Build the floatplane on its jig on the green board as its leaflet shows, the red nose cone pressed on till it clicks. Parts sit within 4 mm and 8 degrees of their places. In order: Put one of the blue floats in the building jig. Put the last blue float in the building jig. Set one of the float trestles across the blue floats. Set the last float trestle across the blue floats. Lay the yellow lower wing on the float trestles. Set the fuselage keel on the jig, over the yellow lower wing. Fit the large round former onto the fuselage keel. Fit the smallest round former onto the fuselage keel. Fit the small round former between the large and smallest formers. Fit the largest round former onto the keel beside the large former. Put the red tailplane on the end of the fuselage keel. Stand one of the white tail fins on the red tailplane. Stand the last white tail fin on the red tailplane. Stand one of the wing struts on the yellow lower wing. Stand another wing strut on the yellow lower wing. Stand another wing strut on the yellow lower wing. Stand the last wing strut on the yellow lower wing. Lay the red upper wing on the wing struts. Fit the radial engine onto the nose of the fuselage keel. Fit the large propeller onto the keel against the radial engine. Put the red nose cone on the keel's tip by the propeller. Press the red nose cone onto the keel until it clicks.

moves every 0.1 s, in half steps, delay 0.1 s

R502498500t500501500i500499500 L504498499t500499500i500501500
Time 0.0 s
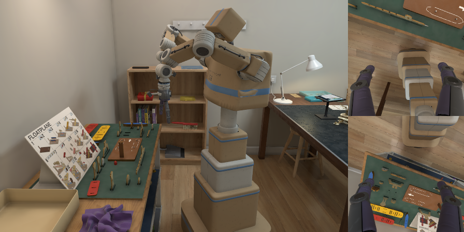C518 R482595650500600500531500405126t500426646i500574647e494504699 L487605574500600500469500595126t500575646i500426647e534513551

R508508513500504500500t500512500i500488500 L514492486t500495500i500505500
R519526535500508500500 L532484464i500505500
R528544555500512500500t500510499i500490499 L549474443t500495500i500505500
R532554570500518500500t500507499i500490499 L559470428t500496500i500504500
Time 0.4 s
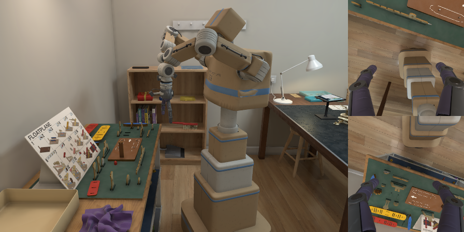C518 R484599655500600500527500404109t500437646i500562647e494506703 L491603569500600500469500595122t500570646i500431647e536511546

R535560578500522500500t500506500i500489500 L565466419i500504500
R535560578500522500500t500506500i500488500 L567468421t500497500i500504500
R535562578502524500500t500506500i500488500 L567468421t500497500i500504500
R533560578502524500500t500507500i500488500e500558565 L565466421t500497500i500504500e563494431
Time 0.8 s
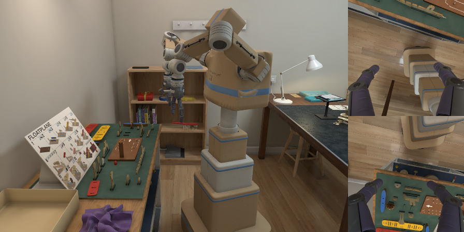C518 R491613671500600499511499401088t500445646i500550647e492515717 L505596553499600500469499595112t500565646i500436647e549504529

R534560580500524500500t500508500i500488500 L567464419t500497500i500504500
R535560578500524500500t500508500i500488500e518568571 L568466423t500497500i500504500
R534562580502524500500t500508500i500488500e525570575 L565470429t500497500i500504500
R533560578502522502500t500508500i500488500e537570574 L555476444t500497500i500504500
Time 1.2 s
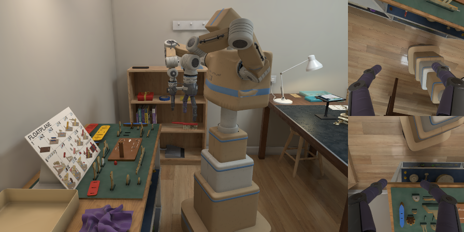C518 R497627689501600500493500400065t500454646i500535647e494528733 L519589536499600501469499595103t500561646i500441647e565502514

R530554569500518502500t500509500i500495500e546560570 L536484463t500503500i500504500
R524544558500514500500t500512500i500495500e542548555 L517492484i500504500
R514528539502508500500t500512500 Li500504500
R508510515t500501500 Li500504500
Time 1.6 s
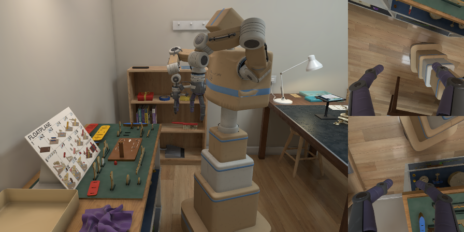C518 R503638703501600500480500402044t500467646i500527647e503541748 L525587529500600501469499595100t500563646i500446647e575502509

Rt500508498i500484496 Li500504500
Rt500504500i500499500 L504498499i500505500
Rt500510498i500490497 Li500505500
Rt500501501i500507502 Li500505500
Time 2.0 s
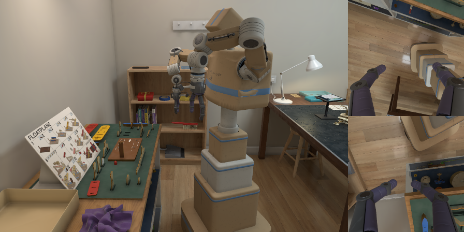C518 R503639704500600500480500402028t500474645i500519645e504543750 L525587529500600500469500595096t500563646i500451647e574502510

R502496500t500499501 Li500505500
R502494500 L504496501i500505500
L504494499i500505500
R502496498 Li500505500
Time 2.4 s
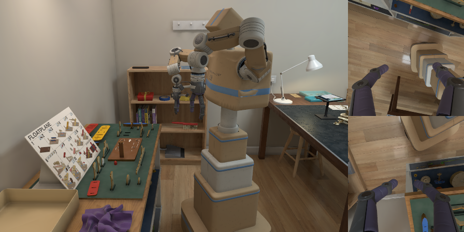C518 R503638704500600500480500402033t500475646i500524647e505542750 L525587529500600500469500595090t500563646i500456647e574502510

Li500505500
Li500505500
Li500505500
R502492500e503506505 L502492500i500505500e495506495
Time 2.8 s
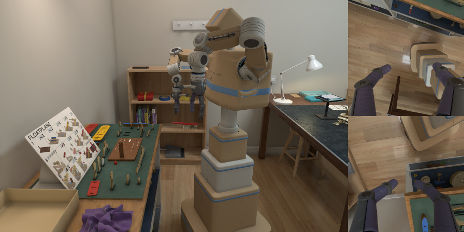C518 R503638704500600500480500402034t500475646i500525647e504542750 L525586529500600500469500595085t500564646i500462647e575502510

R502478498e509506509 L504478501i500505500e490506486
R504462501e511496510 L504462501i500505500e487500482
R504450501e511486508 L502452500i500505500e486492484
R502446498e509482505 L502448500i500505500e489482492
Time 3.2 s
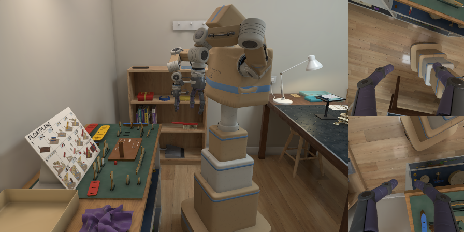C518 R503633704500600500480500402034t500475646i500525647e506543751 L525580529500600500469500595079t500564646i500468647e574502507

R502452500e506480503 L502452500i500505500e492472497
R502458500e504478501 L504458501i500506500e494464501
R502458500e504478501 L502458500i500505500e496458501
R502462498e504480501 L502462500i500505500e496460501
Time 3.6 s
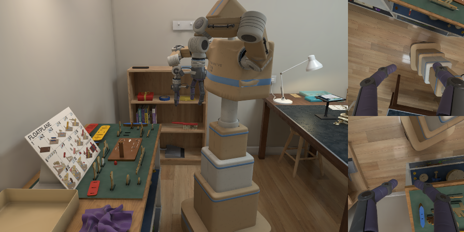C518 R503622704500600500480500402034t500475646i500525647e508538752 L525571529500600500469500595073t500564646i500474647e573496506

R502472500e504482499 L502472500i500506500e496468499
Li500506500
Li500506500
Li500506500
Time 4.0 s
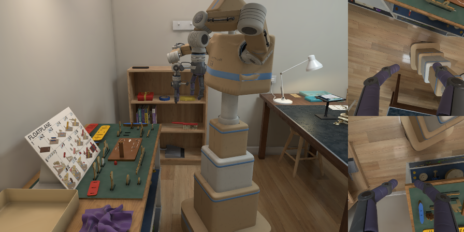C518 R503618704500600500480500402034t500475646i500525647e509535752 L525566529500600500469500595067t500564646i500480647e572490506

Li500506500
Li500506500
Li500506500
Li500506500 B501499505
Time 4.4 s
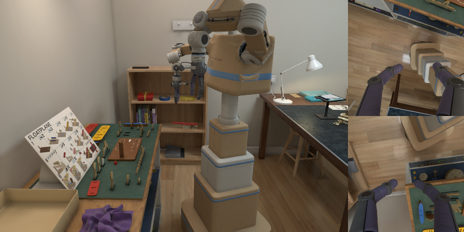C518 R503618704500600500480500402034t500475646i500525647e509535752 L525566529500600500469500595060t500564646i500487647e572490506

Li500506500 B503497515
Li500506500 B505495526
Lt500484500i500509496 B507493538
Lt500489500i500503500 B509491549
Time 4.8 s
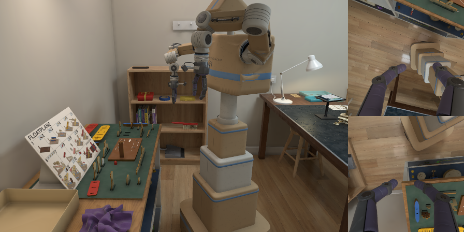C518 R497618700500600500486500401034t500475646i500525647e502535750 L529566527500600500464500593052t500563646i500494647e576490506

Lt500488499 B510489558
Lt500492499 B512487566
Lt500493500 B513486572
Lt500494500 B514486577
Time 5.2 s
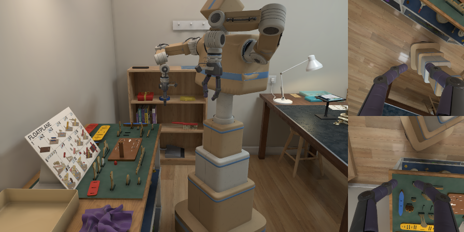C518 R480618686500600500504500400034t500475646i500525647e478535738 L543566522500600500447500585034t500547646i500496647e592490510

Lt500494500 B515486577
Lt500495500 B515486576
Lt500495500 B514486574
Lt500495500 B513487569
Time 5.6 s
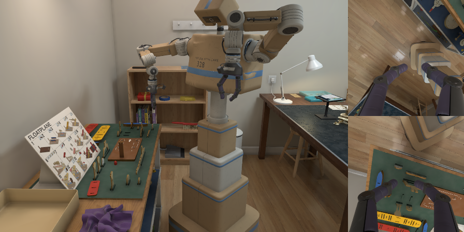C518 R462618665500600500527500404034t500475646i500525647e449535714 L561566520500600500429500571027t500540646i500496647e612490519

Lt500495500 B512488564
Lt500495500 B510490556
Lt500495500 B508492546
Lt500495500 B506493535
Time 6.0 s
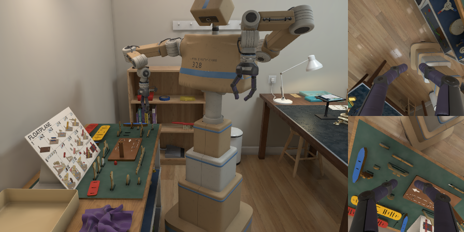C518 R452618645500600500544500410034t500475646i500525647e429535690 L576566521500600500417500556021t500534646i500496647e627490529

Lt500495500 B504495523
Lt500495500 B502498511
Lt500495500
Lt500495500
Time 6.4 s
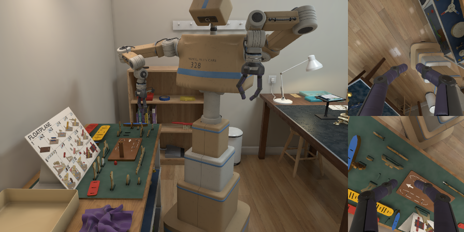C518 R450618639500600500549500413034t500475646i500525647e422535680 L581566522500600500414500552015t500528646i500496647e632490534

Lt500495500
R502498500 Lt500495500
Lt500495500
Lt500495500
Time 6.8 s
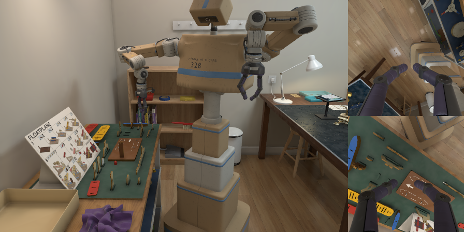C518 R450618639500600500549500413034t500475646i500525647e423535679 L581566521500600500414500552009t500521646i500496647e632490534

Lt500495500
Lt500495500
Lt500495500
R502498502 Lt500495500
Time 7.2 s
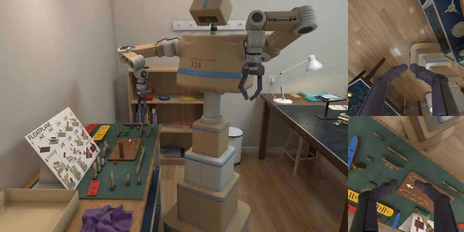C518 R450618639500600500549500413034t500475646i500525647e423535679 L581566521500600500414500552002t500515646i500496647e632490534

R495508519500504500500 Lt500495500
R488520541500508500500e508488544 Lt500495500
R481532562500514500500 Lt500495500
R477540573498520500500 Lt500494500
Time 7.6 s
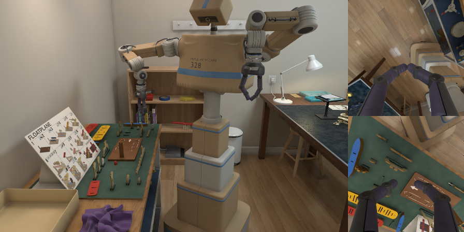C518 R448622644500600501545501411034t500475646i500525647e423534684 L581566521500600500414500552000t500510646i500495647e632490534

R476544579498522500500 Lt500492496i500513493
R474544581498524500500 Lt500498498i500505497
R474542581500524500500
R472542581500524502500 Lt500496499i500506498
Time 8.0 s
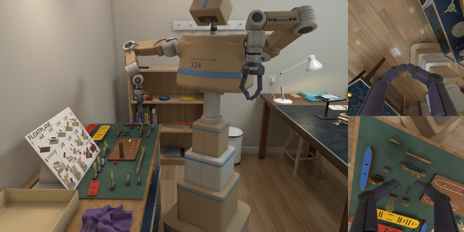C518 R442632661501600500529500404034t500475646i500525647e429529701 L581566522500600500414500552000t500508646i500495647e632490534

R471544583498524502500
R474542581498524502500 Lt500496499i500505498
R473542583498524502500 Lt500497498
R476542579498522500500
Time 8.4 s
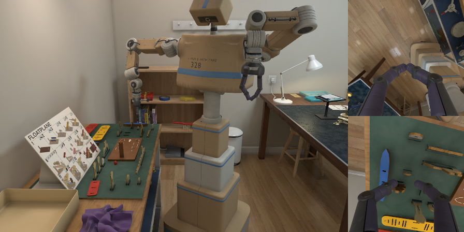C518 R435642679500600500512500401034t500475646i500525647e433525708 L581566522500600500414500552000t500508646i500495647e632490534

R480536568500516500500
R484528554500512500500
R491512531
R500502510500502502500 Lt500497499
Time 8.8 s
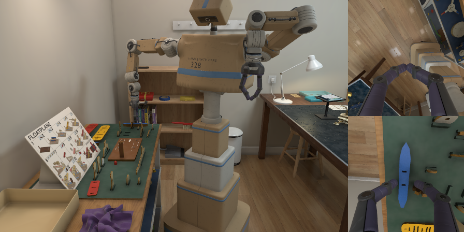C518 R431650693501600500500500400034t500475646i500525647e433526709 L580566522500600500414500552000t500508646i500495647e632490534

hold
hold
Lt500497498
Li500504497
R502502500
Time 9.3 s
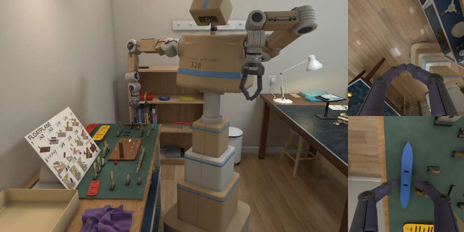C518 R431650693500600500500500400034t500475646i500525647e433526709 L581566522500600500414500552000t500508646i500495647e632490534

R504516501500502500500 Lt500498499i500504498
R504528503
R504530503500502500500
R504524501
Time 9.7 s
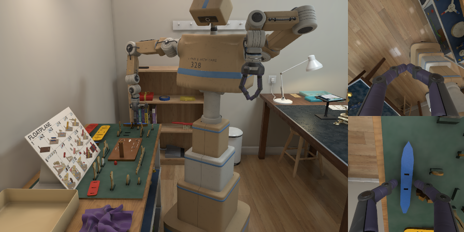C518 R431655693500600500499500400034t500475646i500525647e432529707 L581566522500600500414500552000t500508645i500495646e632490534

Li500504498
hold
R502496500
hold
Rt500505500i500494500
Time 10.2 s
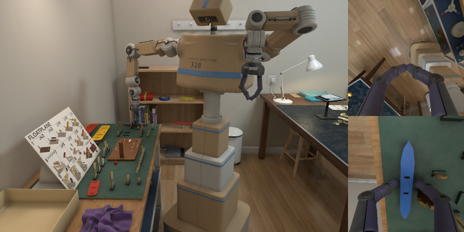C518 R431657693500600500499500400034t500475646i500525647e431532705 L581566522500600500414500552000t500508645i500495646e632490534

hold
Rt500505500i500494500
Rt500505500i500494500
Rt500505500i500494500
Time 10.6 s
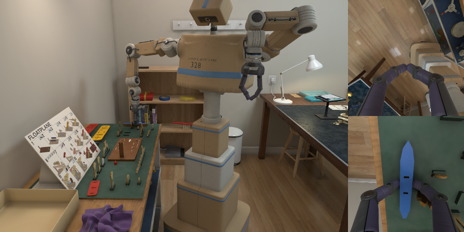C518 R431657693500600500499500400024t500479646i500520647e431532705 L581566522500600500414500552000t500508645i500495646e632490534

Rt500503499i500494498
Rt500515493i500477489
Rt500526487i500462478
R502494500t500531483i500457472
R502488500 Li500503499
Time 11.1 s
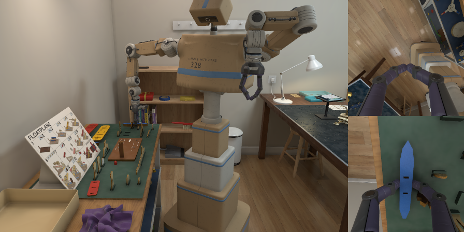C518 R431657693500600500499500400018t500482646i500517646e431532705 L581566522500600500414500552000t500508645i500495646e632490534

R502472500i500457472
R500444498500498500500
R498422490500492500500
R494418475500480500500
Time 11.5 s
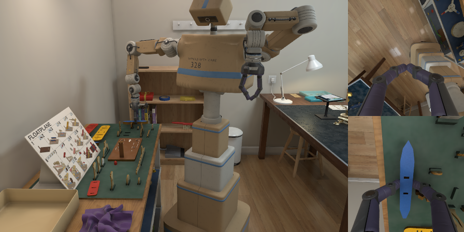C518 R431651693500600500499500400017t500483645i500517646e433527708 L580566522500600500414500552000t500508645i500495646e632490534

R488426458500468498500
R481444436500460498500
R480464418500456500500
R482482408500454500500
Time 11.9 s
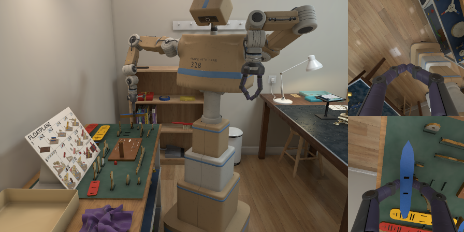C518 R429637686500600500516500401017t500483645i500517646e436519712 L581566522500600500414500552000t500508645i500495646e632490534

R482494402500450500500
R488504403500448500500
R489510399500446500500
R491514401500446500500
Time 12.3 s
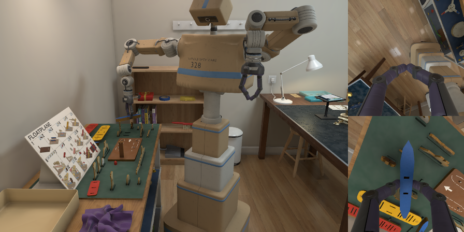C518 R424635663501600500554499416017t500483645i500517646e430528703 L580566521500600500414500552000t500508645i500495646e632490534

R492516406500446500500e474544417
R492518404500446502500
R491518401500446502500 Li500504498
R490522407500448500500
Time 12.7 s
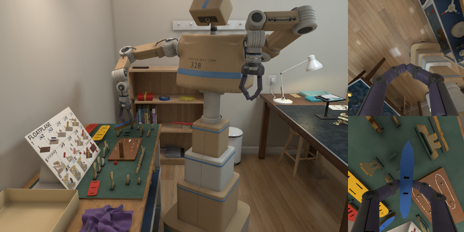C518 R422639642501600500584499445017t500483645i500517646e424538685 L581566522500600500414500552000t500508645i500495646e632490534

R487524409498448502500
R490526407498452502500
R493526410500458502500
R498522421500466502500
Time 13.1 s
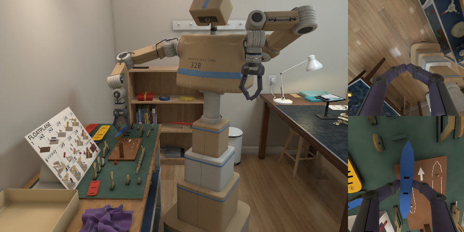C518 R419645621502600500598498480017t500483645i500517646e424545666 L581566521500600500414500552000t500508645i500495646e632490534

R500514443498478502500
R502504474498490502500
R501498494
hold
